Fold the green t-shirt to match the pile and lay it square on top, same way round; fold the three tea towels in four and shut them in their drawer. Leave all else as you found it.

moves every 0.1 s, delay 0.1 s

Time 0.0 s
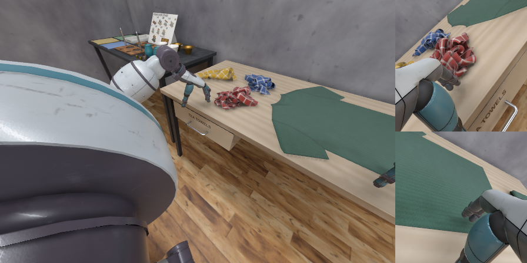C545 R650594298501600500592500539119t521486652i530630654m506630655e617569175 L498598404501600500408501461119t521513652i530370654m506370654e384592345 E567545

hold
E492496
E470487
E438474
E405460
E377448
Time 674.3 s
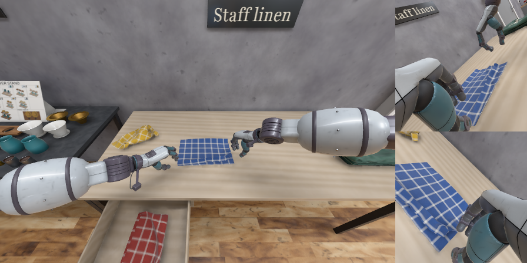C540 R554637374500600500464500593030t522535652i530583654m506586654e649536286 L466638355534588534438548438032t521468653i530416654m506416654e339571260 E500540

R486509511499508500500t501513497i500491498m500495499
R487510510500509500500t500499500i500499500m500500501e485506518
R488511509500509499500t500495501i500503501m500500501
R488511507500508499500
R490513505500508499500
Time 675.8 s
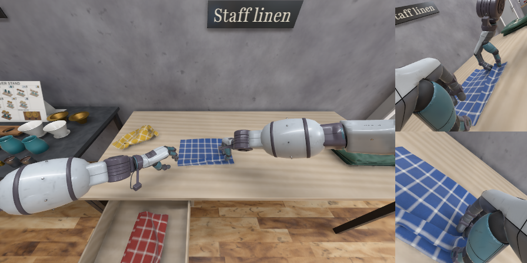C540 R542656381501600497492503600032t522532653i530584655m506585655e633550303 L466639355534588534438548438032t521468653i530416654m506416654e339571260 E500540

hold
R500500500
Rt500502500i500497500m500497500
Rt500504499i500497499m500498499
Rt501512497i500492498m500496498
Rt500502500i500497500m500497500
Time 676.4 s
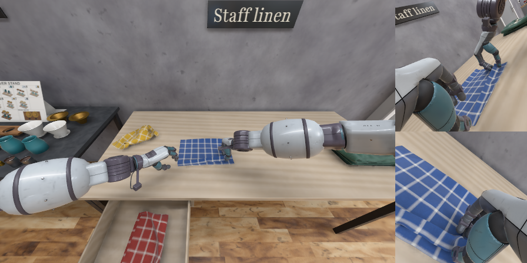C540 R542657381501600497492503600023t522537652i530580654m506582654e633550303 L466639355534588534438548438032t521468653i530416654m506416654e339571260 E500540

Rt500503500i500498500m500499500
Rt501515496i500490497m500494498
Rt500498501i500500501m500499500
Rt500504499i500496499m500498500
Rt499492503i500505502m500502502
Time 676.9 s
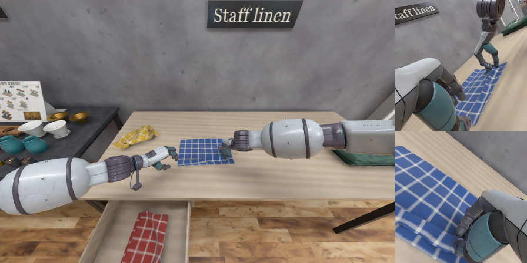C540 R542657381501600497492503600013t522543652i530575654m506578654e633550303 L466639355534588534438548438032t521468653i530416654m506416654e339571260 E500540

Rt499496501i500502501m500501501
Rt501510497i500493498m500496499
Rt500499500i500499500m500499500
Rt500502500i500499500m500499500
Rt501510497i500494498m500496499
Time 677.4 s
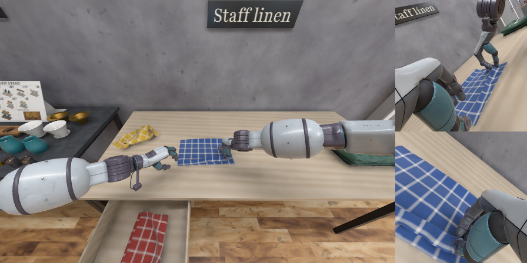C540 R542657381501600497492503600011t522543652i530574654m506577654e633550303 L466639355534588534438548438032t521468653i530416654m506416654e339571260 E500540

Rt503527489i499482493m500491496
Rt504531486i499479491m501489495
hold
Rt504527488m500495499
Rt504527487i501479491m500495499
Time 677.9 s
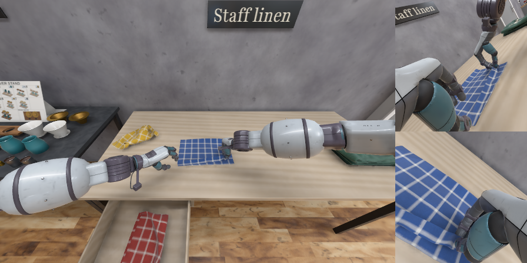C540 R542657381501600497492503600000t522552650i528570653m506568651e633550303 L466639355534588534438548438032t521468653i530416654m506416654e339571260 E500540

Rt504528487i501478491m500494498
Rt504528487i499477491m500494498
Rt504528487
Rt504528486i495478490m501493497
Rt505529486i497476490
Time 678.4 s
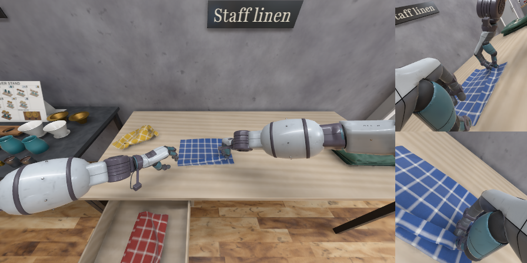C540 R542657381501600497492503600000t520554650i530570654m506566651e633550303 L466639355534588534438548438032t521468653i530416654m506416654e339571260 E500540

Ri499475489
Rm501492497
hold
Rt507531485m500491496
hold
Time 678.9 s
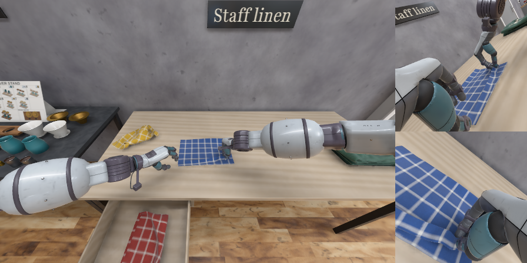C540 R542657381501600497492503600000t519553651i529569654m506568652e633550303 L466639355534588534438548438032t521468653i530416654m506416654e339571260 E500540

hold
R500498500i500474488m501491496
R500496501499500500500
R500494501498500500500
R500492502497500500500m501491496
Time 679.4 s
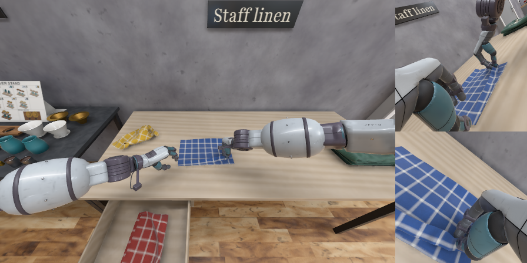C540 R542655382501600496492504600000t519553651i531568654m505567652e633549303 L466639355534588534438548438032t521468653i530416654m506416654e339571260 E500540

R500491502497501500500
R499490502497501500500t507532485
R499490502496500500500e498488503
R500490502496500500500t507532484e498488503
R500491502497500500500m501490495e498491502
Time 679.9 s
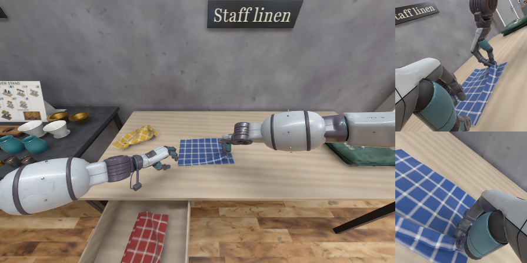C540 R542650382501599490493510599000t519554651i531568654m505567653e632544304 L466639355534588534438548438032t521468653i530416654m506416654e339571260 E500540

R500493501497500500500t507532484
R500494501
R500496501498500500500
hold
hold
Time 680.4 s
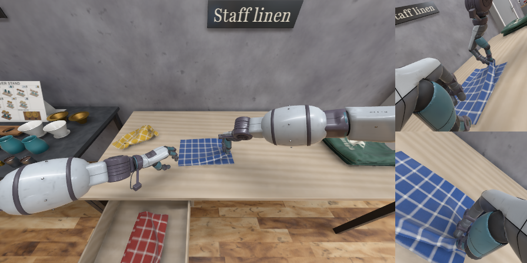C540 R542647383501599486493514599000t519554651i531568654m505567653e632542305 L466639355534588534438548438032t521468653i530416654m506416654e339571260 E500540

hold
hold
hold
hold
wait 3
R500500497
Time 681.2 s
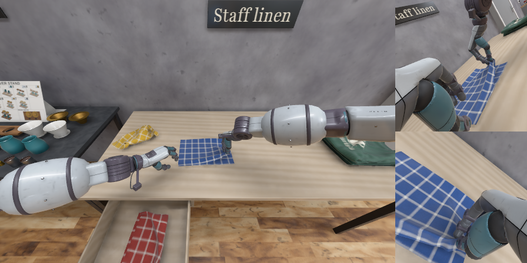C540 R542647383501599486493514599000t519554651i531568654m505567653e632542305 L466639355534588534438548438032t521468653i530416654m506416654e339571260 E500540

R500500494
R500500493
R500500494m501490496
R500499495t505517492i498487494m501499498
R501499496t503489500i499510499m500516501
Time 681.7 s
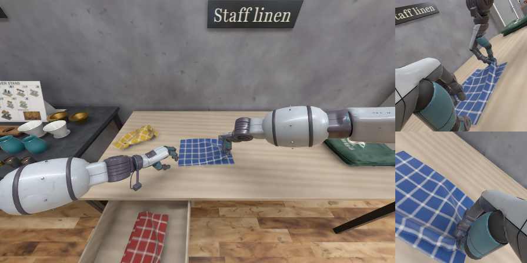C540 R542647380501599486493514599000t519554651i531568654m505567653e633542304 L466639355534588534438548438032t521468653i530416654m506416654e339571260 E500540

R501498496t502468502i499522500m500524501
R500498496t503464503i499527501m500521502
R500498496t500476502m500516501
R500499496t500492500i500508500m500507500
hold
